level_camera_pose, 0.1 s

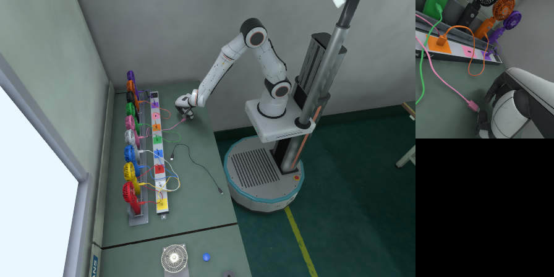R -148 1117 1115, 8 98 17, -74 -6 67, 8, tips 25 45 155, 25 88 157, 9 62 105, -14 57 94, -30 55 85. Base. Camera 1137, -1 77 64, 100 1 0
R463779529508598517426494567008t500500500i500500500m500500500r500500500l500500500 B500500500

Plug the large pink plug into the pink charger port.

R461781525508598517426494567008l500500501
